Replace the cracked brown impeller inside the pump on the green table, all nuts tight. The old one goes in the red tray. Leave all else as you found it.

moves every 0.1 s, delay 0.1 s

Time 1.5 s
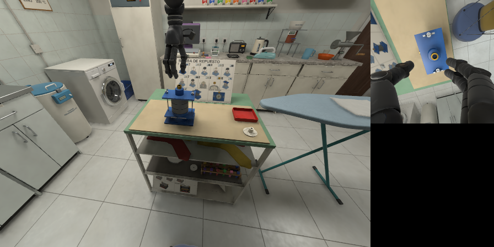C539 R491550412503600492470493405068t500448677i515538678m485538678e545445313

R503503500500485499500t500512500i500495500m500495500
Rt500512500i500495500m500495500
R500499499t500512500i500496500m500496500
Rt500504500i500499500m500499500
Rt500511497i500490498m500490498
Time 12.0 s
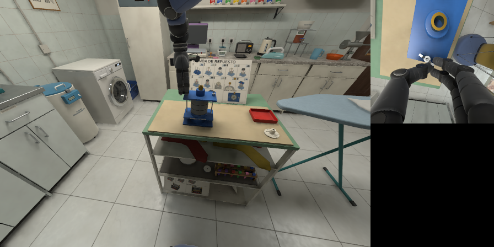C539 R496571403506600493507493400000t500493674i515510677m485505675e561452322

Rt500507497i500491497m500496499
R499497499
hold
R499496500i500490496
R499495500
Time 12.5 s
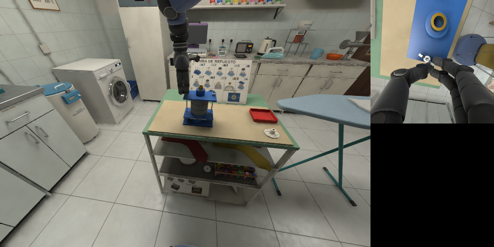C539 R496570403506600493507493400000t500493674i515510678m485504676e561452322

R499492499t500509496i500489495m500495498
R499491498t500508497i500490496m500496498
R498487499
R498486499
R498489499
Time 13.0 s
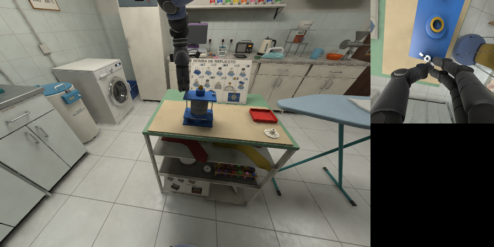C539 R496565403506600493507493400000t500493675i515510678m485504676e560450320

hold
hold
hold
R495495498500502499500
R490492497501503499500
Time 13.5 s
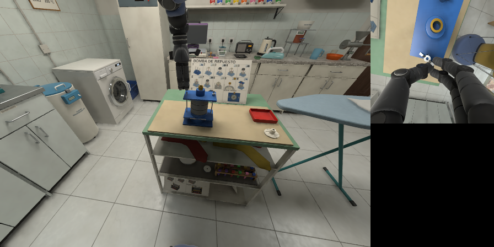C539 R495563403506600493506493400000t500493675i515510678m485504676e559449319

R485498496501503500500
R482506495500503500500
R480512495500504500500
R478515495500504500500
R472519493500504500500e487513514
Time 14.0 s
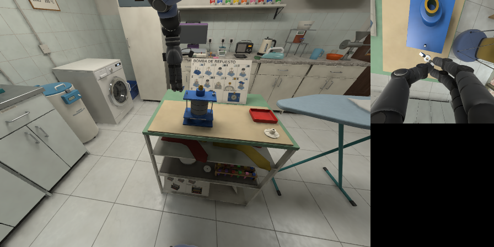C539 R486567401506600493499493400000t500493675i515510678m485504676e555452323

R467524492500503500500e483515516
R464530491500503500500
R464535492500504500500i500489495m500495498
R468541493500504500500
R474544494500503501500
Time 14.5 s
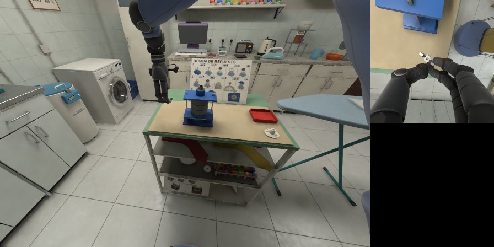C539 R468585397506600493492493401000t500493675i515510678m485504676e546463333

R484543495501503501500t500511495i500487494m500493497
R491540497501504501500t500514493i500485493m500491496e497524520
R495536498500504500500t500516492i500483492m500489495
R498531499500503500500t500518490i500481491m500488494
R500525499501502501500t500517491
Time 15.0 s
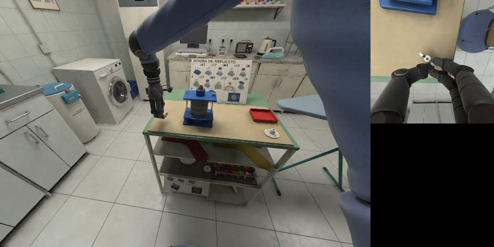C539 R463606396506600492486493401000t500494675i515509677m485503675e544475343

R500519499t500513494i500484493m500492496
R500512499t500508496i500488495m500496498
R499508499500500500500t500507497
R499503499i500489495
Rt500509496i500487494
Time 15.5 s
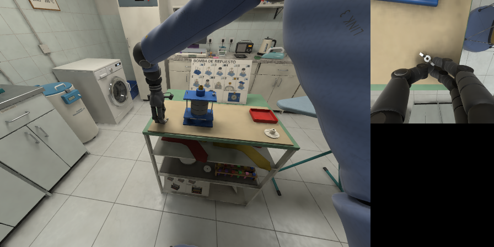C539 R464612396504600493485493401000t500493675i515510678m485504676e545479346

Rt500512495i500485494m500492497
Rt500514493i500483492m500490495
Rt500512494i500486494m500492496
R499501499t500504498i500495498m500498499
Rt500499500i500501500m500501500
R499500499t500497500i500502500m500503500
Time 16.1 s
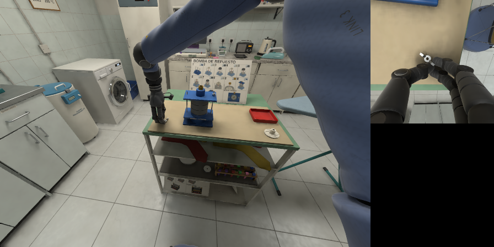C539 R464612396504600493485493401000t500493674i515511678m485505676e545479346

R499498499t500496501i500503500m500503500
R499490499t500495501i500503500m500504500
R499479499t500486502i500511500m500513502
R499464498i500508500m500513502
R500454498500499499500t500495501i500502500m500506502e497475481
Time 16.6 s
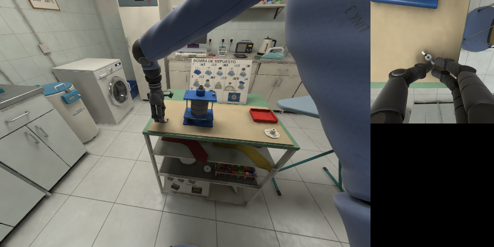C539 R463606396504600493485493401010t500483676i515518678m485513677e546474343

R505448499500498499500t500492501i500506500m500510501e498472477
R510446500500498500500t500491500i500508500m500510500e503472476
R520450501500498500500t500491500
R530456501499497500500m500505500
R539462501499497500500
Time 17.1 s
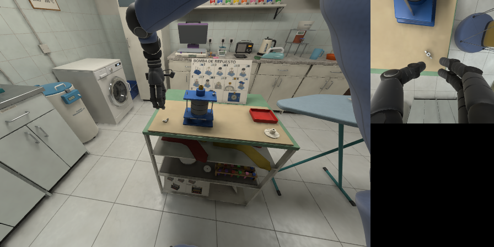C539 R470580397505600493489494401034t500471677i515528678m485527678e551459330

R544467502500498499500
R546471502500498499500
R546473501499497499500e522482479
R548473502499497499500e520482478
R547472502500497499500e519484478
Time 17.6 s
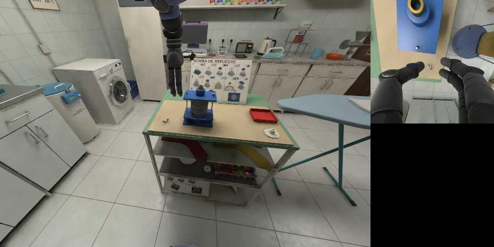C539 R494564398505600493494493400036t500470677i515528678m485528678e565449318

R544474502500497499500e522492485
R541477501500498499500e523497491
R537481501500498499500
R535485501500497499500
R533496501500497499500e520504500
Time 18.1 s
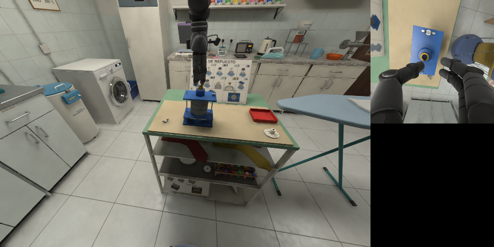C539 R517552399505600494499494400036t500470677i515528678m485528678e577445310

R531507501500497499500e526511508
R521518501499498499500
R509521500499498499500
R501516499500497499500
R499508498501497499500
